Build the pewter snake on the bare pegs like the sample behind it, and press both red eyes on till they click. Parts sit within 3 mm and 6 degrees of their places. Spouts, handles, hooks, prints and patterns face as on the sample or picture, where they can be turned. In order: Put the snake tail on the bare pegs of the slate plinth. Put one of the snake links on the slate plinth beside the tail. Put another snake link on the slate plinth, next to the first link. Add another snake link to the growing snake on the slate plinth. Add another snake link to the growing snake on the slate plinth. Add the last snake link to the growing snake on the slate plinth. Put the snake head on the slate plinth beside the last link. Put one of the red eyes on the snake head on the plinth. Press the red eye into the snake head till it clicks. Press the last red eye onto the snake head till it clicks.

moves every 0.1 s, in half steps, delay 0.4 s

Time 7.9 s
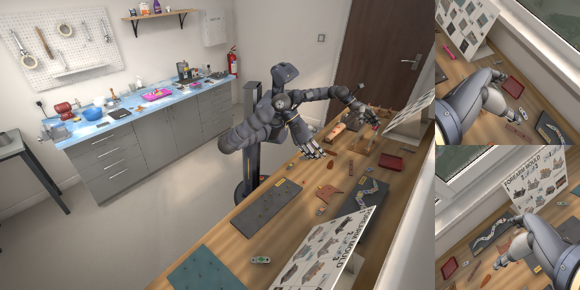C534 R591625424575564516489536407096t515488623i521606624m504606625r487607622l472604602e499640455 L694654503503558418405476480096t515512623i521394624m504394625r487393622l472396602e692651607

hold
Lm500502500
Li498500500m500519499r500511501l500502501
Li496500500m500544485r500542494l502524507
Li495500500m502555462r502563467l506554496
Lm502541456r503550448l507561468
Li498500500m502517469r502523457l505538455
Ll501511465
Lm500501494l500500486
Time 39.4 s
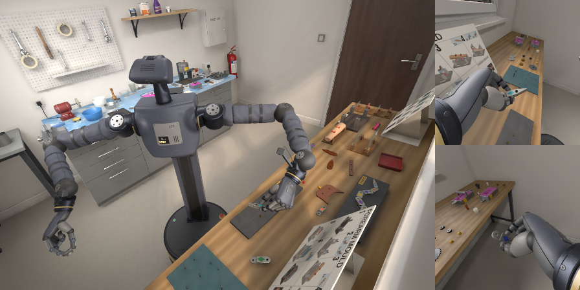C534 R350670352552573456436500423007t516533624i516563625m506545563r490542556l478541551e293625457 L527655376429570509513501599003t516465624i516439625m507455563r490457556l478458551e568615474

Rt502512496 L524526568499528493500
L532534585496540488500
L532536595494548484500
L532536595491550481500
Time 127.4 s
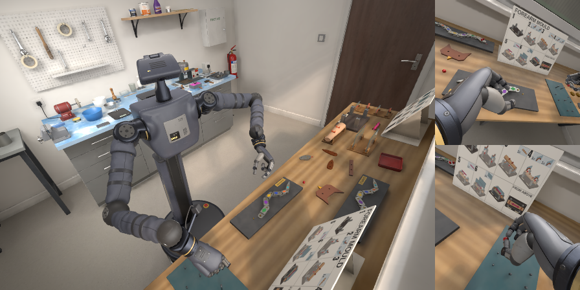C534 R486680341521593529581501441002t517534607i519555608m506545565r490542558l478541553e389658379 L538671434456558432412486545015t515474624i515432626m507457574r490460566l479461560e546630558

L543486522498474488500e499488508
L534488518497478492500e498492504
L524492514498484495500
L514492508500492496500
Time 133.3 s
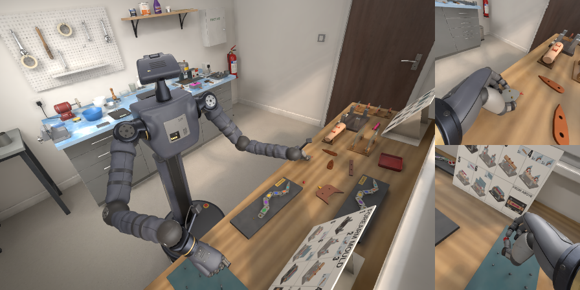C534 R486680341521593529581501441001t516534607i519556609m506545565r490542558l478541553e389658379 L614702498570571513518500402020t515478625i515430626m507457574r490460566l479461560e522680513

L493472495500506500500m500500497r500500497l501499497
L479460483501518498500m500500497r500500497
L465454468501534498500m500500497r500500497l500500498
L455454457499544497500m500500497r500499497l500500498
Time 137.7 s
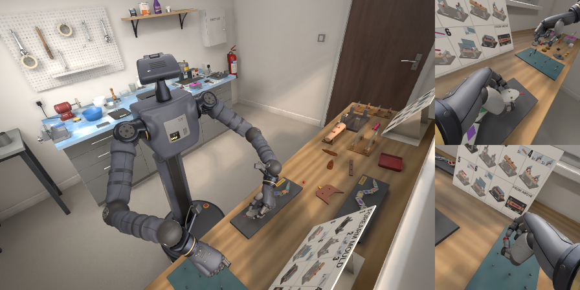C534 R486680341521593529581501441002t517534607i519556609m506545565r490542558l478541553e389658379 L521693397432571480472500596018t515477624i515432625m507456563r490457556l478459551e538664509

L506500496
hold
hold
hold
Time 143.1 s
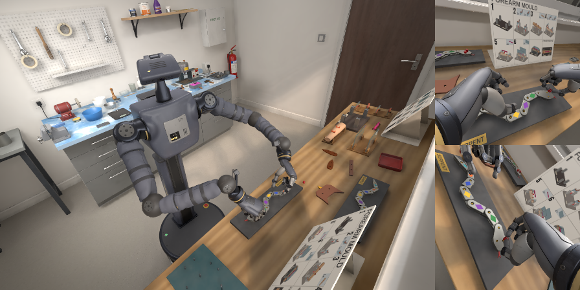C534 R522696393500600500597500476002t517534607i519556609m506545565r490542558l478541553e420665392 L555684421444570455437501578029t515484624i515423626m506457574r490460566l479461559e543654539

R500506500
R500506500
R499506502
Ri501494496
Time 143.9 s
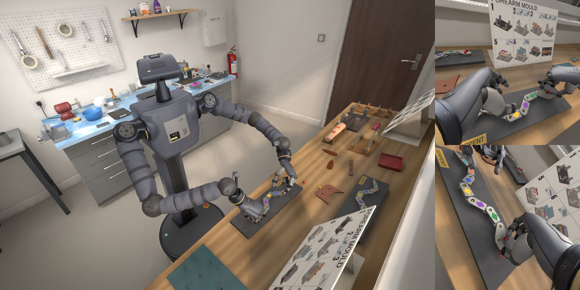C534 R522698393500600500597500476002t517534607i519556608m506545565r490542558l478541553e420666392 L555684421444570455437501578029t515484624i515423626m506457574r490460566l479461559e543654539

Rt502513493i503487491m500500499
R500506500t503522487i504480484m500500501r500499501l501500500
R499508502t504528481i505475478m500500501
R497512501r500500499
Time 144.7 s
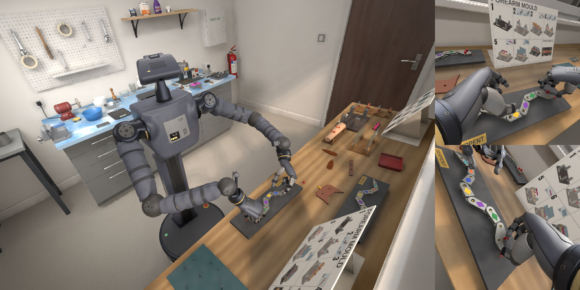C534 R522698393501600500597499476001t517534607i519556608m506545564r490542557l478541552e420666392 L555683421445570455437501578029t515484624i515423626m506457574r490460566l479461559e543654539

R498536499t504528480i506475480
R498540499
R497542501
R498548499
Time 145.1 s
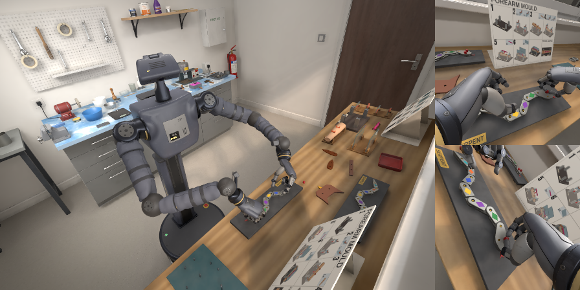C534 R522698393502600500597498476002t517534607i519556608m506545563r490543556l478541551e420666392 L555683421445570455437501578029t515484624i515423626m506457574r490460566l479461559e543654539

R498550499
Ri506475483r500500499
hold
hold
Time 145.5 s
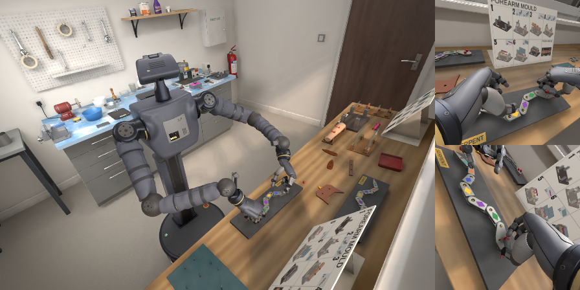C534 R522699393502600499597498476001t517534606i519556606m506545563r490543556l478541551e420666393 L554683421445570455437501578029t515484624i515423626m506457574r490460566l479461559e543654539

R498528499501500503500t503518490i503483491
R498510499500500500500t501503499i501496499
R498506499t500499500i500501500
R498506499t500497500i499502499
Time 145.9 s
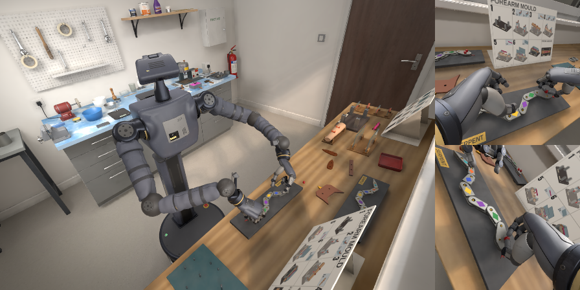C534 R522699393503600499597497476002t516534606i519557606m506545563r490543556l478541551e420666393 L554683422445570455437501578029t515484624i515423626m506457574r490460566l479461559e543655539

Rt500495500i499504499 L498498499
R498500499t500494500i499507500m500500502r500499502l500499501e498492495
R500496500t501494500i499508501m500499505r500499504l500499503
Ri499506502m500498507
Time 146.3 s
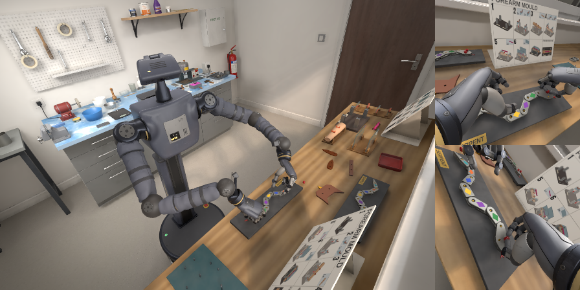C534 R522699393503600499597497476002t516534606i519557606m506545563r490543556l478541551e419667392 L555684421444570455437500578029t515484624i515423626m506457574r490460566l479461559e544655539

R500492500t500499500m500499507r500499506l501499506
R500488500m500500505r500500504l501500504 L500500500
R500486500t500501500i500501500m500501504r500500503
R500488500i500501500r500500502l500500502
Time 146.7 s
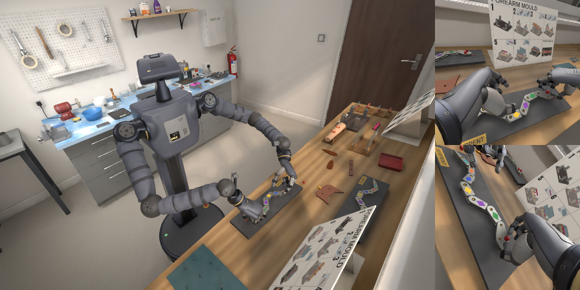C534 R522699393502600499597497476013t517527606i518565606m506544567r490542558l478540553e418666392 L555683421445570455437501578029t515484624i515423626m506457574r490460566l479461559e543654539

hold
Rr500500502
R499500502r500499501l501500501 L499500502
Rr500499501
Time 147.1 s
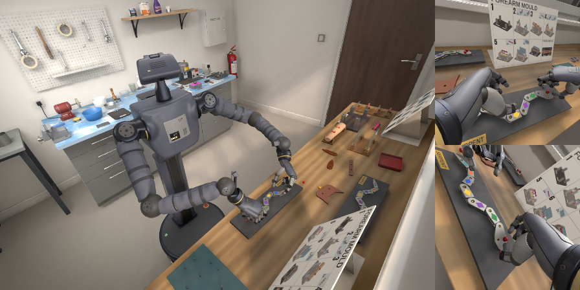C534 R522697393503600499597497476014t517527606i517567607m506544574r490542563l478540557e419665391 L555683421444570455437501578029t515484624i515423626m506457574r490460566l479461559e543654539

Rr500499501l501499501
hold
Rt500504500i500496500
Rt501505500
R501500498i501495500
Ri500495500 L500500500
Ri500495500
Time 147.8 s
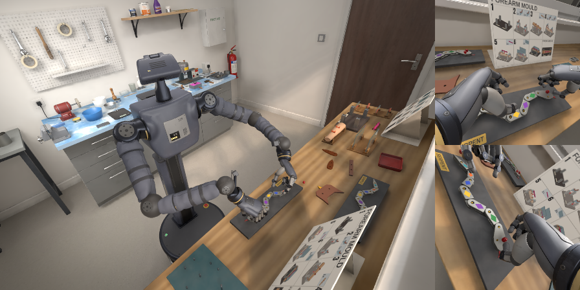C534 R522696393503600499597497476014t517527606i517567607m506544574r490540566l479539560e419665391 L555683421444570455437501578029t515484624i515423626m506457574r490460566l479461559e543654539

Rt500501500i501495500
Rt500502500i501495500
Rt500503500i501495500
Rt500504500i500495500
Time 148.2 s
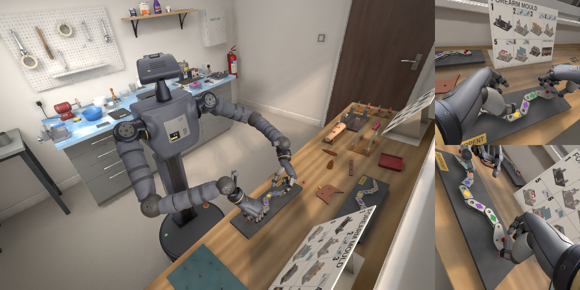C534 R522696393503600499597497476006t518532606i518561608m506544574r490540566l479539560e419665391 L555684421444570455437501578029t515484624i515423626m506457574r490460566l479461559e543654539

Ri500495500
Rt500503500
Rt500503500 L500500500
Rt500503500
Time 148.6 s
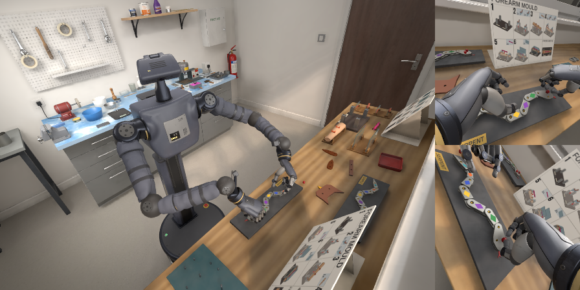C534 R522696393503600499597497476000t518534606i519555608m506544574r490540566l479539560e419665391 L555683421444570455437501578029t515484624i515423626m506457574r490460566l479461559e543654539

Rt500504500
Rt500504500
R501500498t500500499i500499499
Rt500502498i501497498m500500498r500500498l500501498
R500500500m500500497r500500497l500500498
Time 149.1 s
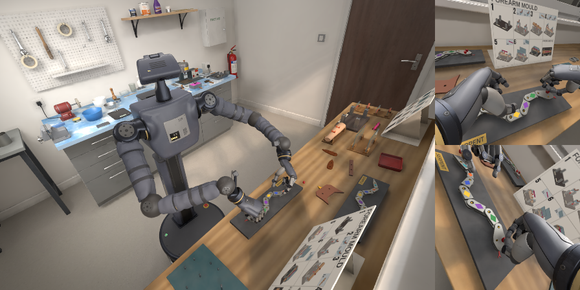C534 R522696393503600499597497476000t518538607i519552608m507544574r490540566l479539560e419665391 L555684421444570455437501578029t515484624i515423626m506457574r490460566l479461559e543654539

Rm500500497r500500497l500500497
R500504500m500500497r500500497l500500498
R500506500m500500497r500501498l500501498
R499508502r500501498
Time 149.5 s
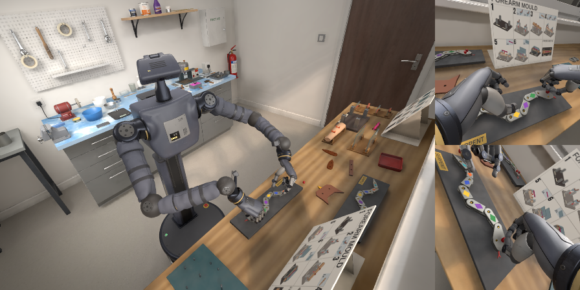C534 R522696392503600499597497476000t518540606i519551608m507544573r490540565l479539559e419665391 L555684421444570455437501578029t515484624i515423626m506457574r490460566l479461559e543654539

R498510499l500501499
R498514499t501507497i501493496
R498518499t503517490i503484489
R498522499t504525482i505477481m500500498r500501498l500500498
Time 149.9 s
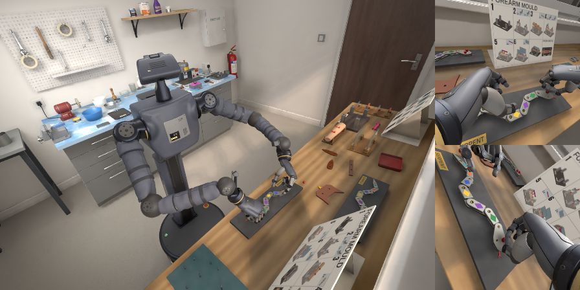C534 R522697393503600499597497476000t518540606i520551608m507544569r490540562l479540556e419665391 L555684421444570455437501578029t515484624i515423626m506457574r490460566l479461559e543654539

R498528499i505477480m500500497r500500497l500501498
R498532499t505525482i505478482m500500497r500501497l501501498
R498536499m500500497r500501498l501501498
R498542499r499501498l500501498
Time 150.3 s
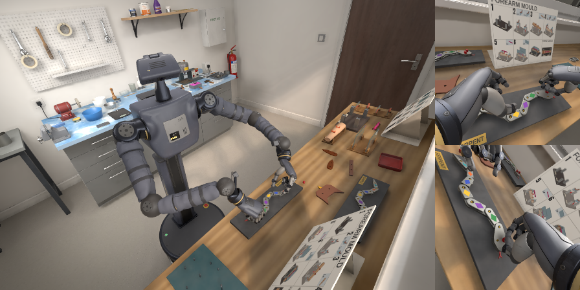C534 R522697393504600499597496476000t517540605i520550606m507544569r490541561l478540555e419665392 L555683421445570455437501578029t515484624i515423626m506457574r490460566l479461559e543654539

R497546497m500501498r499501498
R497548497l500500499
R499552497m500501499
Rt504521486i504481486m500501497r500501498l500501498
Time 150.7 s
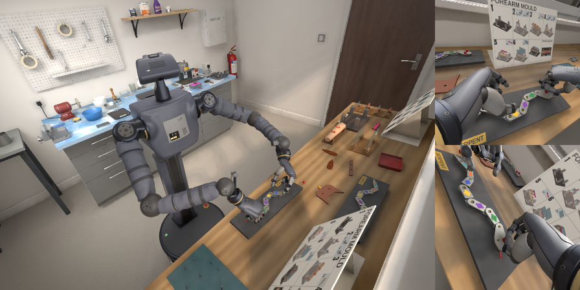C534 R522698393505600499597495476000t517541605i520550606m507544565r490542558l479542552e419666392 L554683421445570455437501578029t515484624i515423626m506457574r490460566l479461559e543654539

R507506494502500501500t503517490i503485490
Rt502513493i502489493r500501498
R506508496t502508495i502493495m500501498r500501498l500501498
Rt501503498i501498499m500501498r500501498
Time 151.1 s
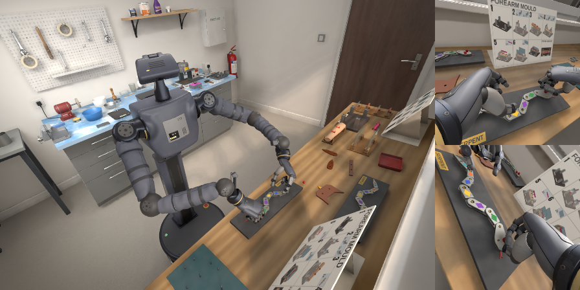C534 R522698393505600499597495476000t517540604i520550605m507545563r490543556l478542551e419666392 L554683422445570455437501578029t515484624i515423626m506457574r490460566l479461559e543654539

Rt500499500i500501501m500500499r500501499l500500499
Ri500501501m500499503r500500503l501498503
Ri500501501m500498506r500499505l501497504
Rt502509495i503491494m500498507r500498505l501498505
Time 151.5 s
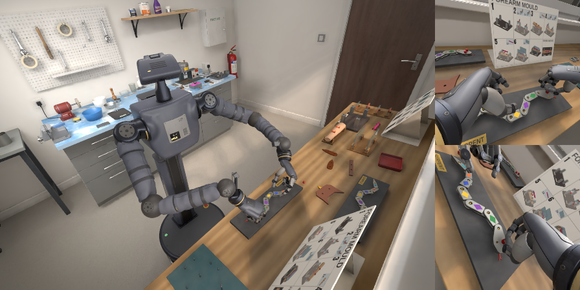C534 R524698392505600500597495476000t517540605i520550606m507546560r490544553l477544549e419666392 L555684421444570455437500578029t515484624i515423626m506457574r490460566l479461559e543654539

Rt504518488i505483486m500499504 L500502500i500498500
Rt505522484i506480482m499500500r499500500l501500500 Lt500506501i499491501
Rm500501498r500501498 Lt500517501i500481500
Rt504521484i506481483m500501498r500501498l500501498 Lt500524499i500476498
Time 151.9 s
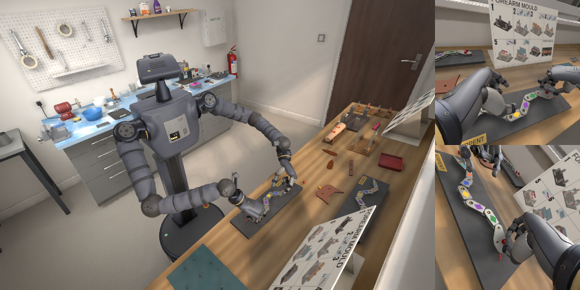C534 R524698392505600500597495476000t517540604i520552607m507545563r490543557l478541551e419666392 L555683421445570455437501578029t515484624i515423626m506457574r490460566l479461559e543654539

Rm500501498 Lt500522497i500481497
Rt504520483i506482483 Lt500513498i500490498
Rm500500499 Lt500506499
Rt504519483r500501499
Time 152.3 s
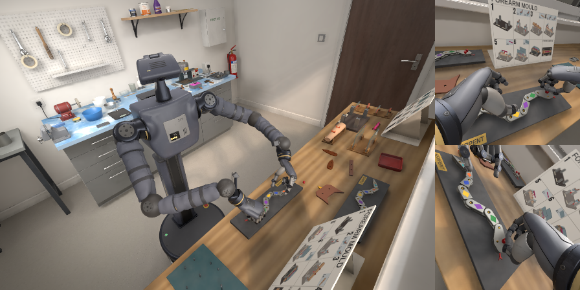C534 R523698392505600500597495476000t517541603i520550606m506545564r490542557l479541552e419666392 L555684421445570455437501578047t515495626i515409626m506457574r490460566l479461559e543654539

Ri506483483
R500500500t504518484
Ri506484484
hold
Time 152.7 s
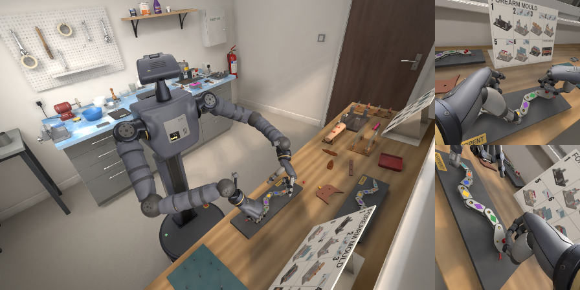C534 R523698392505600500597495476000t517541603i520551605m507545563r490543556l478542551e419666392 L555684421444570455437501578072t515512623i515395624m506457574r490460566l479461559e543654539

Rt504518484
Rt503516486i505486486 L503500503t500494502i500506502
R498502499t502507494i502495494m500500502r500498503l500500501 L510500508501498498500t500488502i500511502
R498504499t500492502i500510502m500499507r500496505l501498505 L520502515503494497500t500489501i500512501
Rt499485504i499518505r500497508 L533502525504492495500t500489499i500511497
R500498500t499485505 L544502535504488495500t500492495i500509491
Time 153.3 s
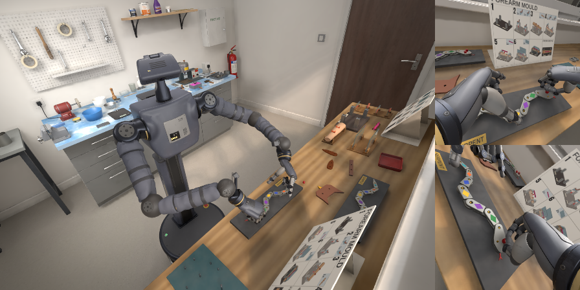C534 R523698392505600500597495476000t517540602i520551604m507545563r490544556l478542551e419666392 L555684421444570455437501578070t515511623i515396624m506457574r490460566l479461559e543654539

R500498500i499508502m500500505r500500504l500500502 L555504544503484499500t500490489i501513482
R500494500t500498501i499500500m500499505r500500502l500500502 L561506547503482499500t501489483i501511485
R500484500t501502500i500498500r500500502 L563508548504478495500t501490486i501510491
R492472494503504499500t500504500i500497500l500500502 L557508545508478492500t501488492i501510498
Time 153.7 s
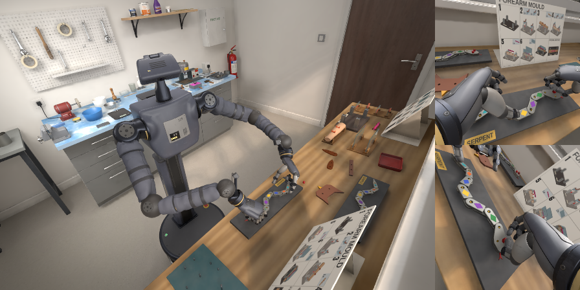C534 R523698392505600500597495476012t517529604i519566608m507544569r490540563l479540556e419666392 L562684427450573453432501574046t515496623i515413622m506457574r490460566l479461559e544652543

R474464485512512496500 L547508537514482488500t500489497i501510500
R456464475524520495500t500503499i500498499 L538508529519486486500t501490499i501505500
R446472469534522490500l500499501 L529508523521488485500t500499500i500501500
R442480467538524486500i500499500 L527508520523488486500t500502500i500502499m500500499r500500499l500500499
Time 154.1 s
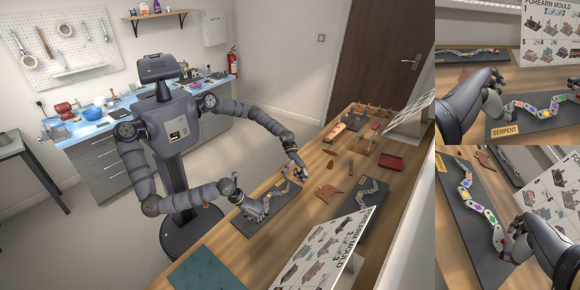C534 R523695392505600500597495475012t517528606i518566609m507543574r490540566l478540558e418665391 L576686437459576449422500562025t516482607i517428607m506457574r490460566l479461559e543647550

R442484467539524484500t500501500i500499500 L527510518523488486500t500502500i500502500m500500501r500500501l500499500
R439488468540524482500t500501501i500499500l501500500 L527514518523490486500t500497500m500500501
R436490467538526481500i500499500 L528518520523490486500r500500501l500500501
R428492464534530481500 L530518521521490487500t500499500i500502500
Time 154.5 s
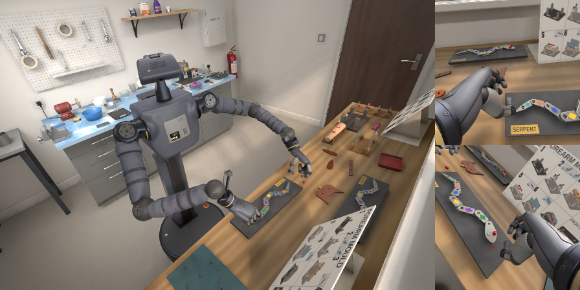C534 R512688386515597522591496458008t517531605i518564608m507543574r490540566l478539560e407668389 L584688443473587458416500554016t517476606i517433607m506457574r490460566l479461559e544645551

R417494459525534482500i500499500 L527522520517490490500t501497499i501505499m500500498r500499498l500500498
R407494457516538487500 L522522515514492493500t501500500i500501500m500499500r500500499l501500500
R404494456509538495500t500500501 L517518511508494497500t501499500i500498500
R409494458503536499500 L511514509503496497500t500500501m500500501r500500501
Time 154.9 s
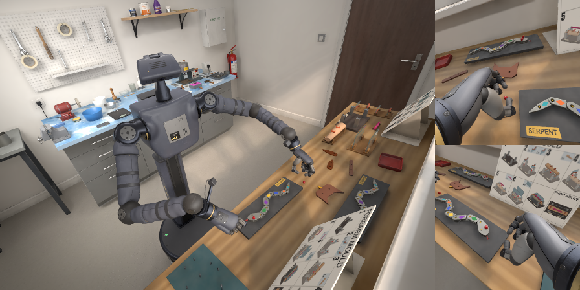C534 R499685380535584543579498439006t517532606i518563608m507543574r490540566l479539560e388673391 L591692448485595472412500547013t517473606i517435608m506457574r490460567l478461560e545645548

R425498467503530499500 L505510504503498499500
R443500474503522497500 L501504503
R460500481504514495500
R474500489504508495500
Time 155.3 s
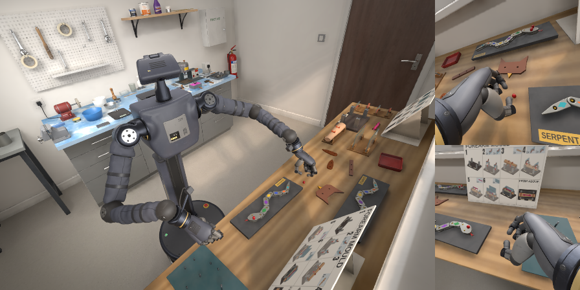C534 R479683370551578536559499419006t517532606i518562608m507543574r490540566l479539560e367674396 L595696451490597478410500543012t518472606i518435607m506456574r490460566l479461560e545646547

R489502495503504497500
R497502497
hold
hold
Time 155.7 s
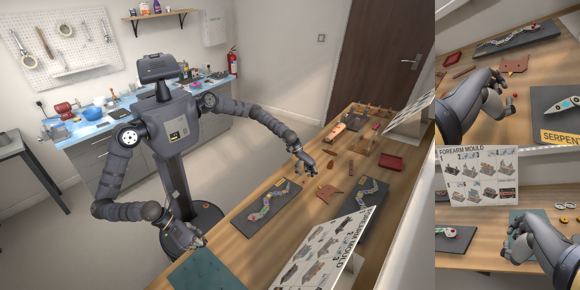C534 R469683365558575532548500412006t517532607i518562608m507543574r490540566l479539560e358673400 L596697451490597478410500543012t518472607i518434607m506456574r490460566l479461560e545646546

hold
L500508496
L501518492
R500500500 L502524490
L502528490
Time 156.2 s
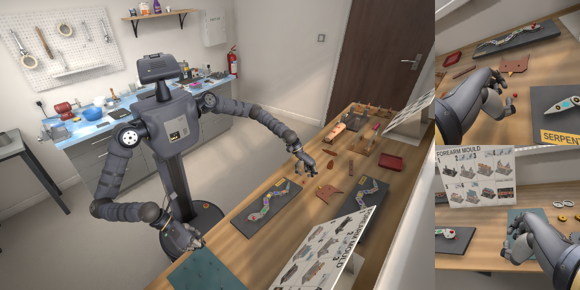C534 R469683365559575532548500412006t517532607i518562608m507543574r490540566l479539560e358673400 L596697451490597478410500543012t518472607i518434607m506456574r490460566l479461560e545646546

L500526494
L501520498
L499514497
L499510497t500495499i500504500
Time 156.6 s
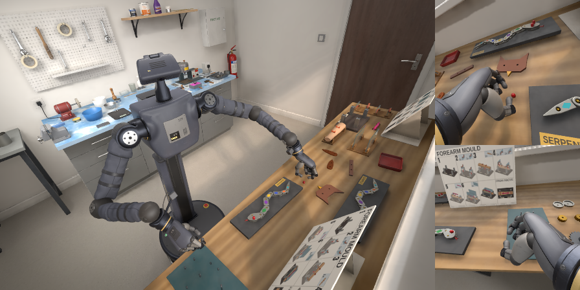C534 R469683365559575532548500412006t517532607i518562608m507543574r490540566l479539560e358673400 L596701450489597478410500543012t518472607i518434607m506456574r490460566l479461560e545649544

L500506500
Li500505501
Lt500498500i501505500
L500500500i501505500
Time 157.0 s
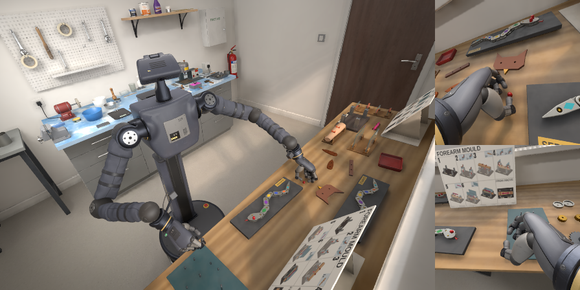C534 R469683365559575532548500412006t517532607i518562608m507543574r490540566l479539560e358673400 L596705449489597478410500543012t518472607i518434607m506457574r490460566l479461560e544651543

Lt500499501i501505500
Lt500498500i500505500
Lt500497500i500505500
Lt500501499i500501499
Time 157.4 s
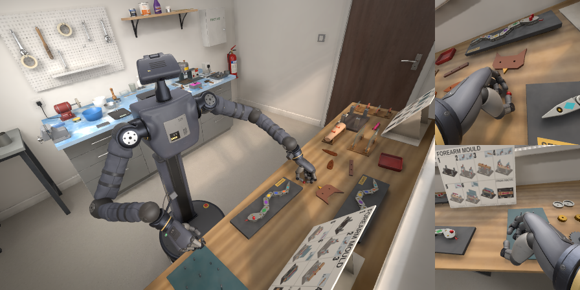C534 R469683365559575532548500412006t517532607i518562608m507543574r490540566l479539560e358673400 L596706449489597478410500543003t518467606i518440608m506457574r490460566l479461560e544651543

L500498500t500497498i501503498m500500499r500500499l500500499e503492503
L498488499t500495497i501505497m500500497r500500497l500500497
L494474498t501494497
L481460488498498499500t501493497i501507497m500500497r500500497l500500497
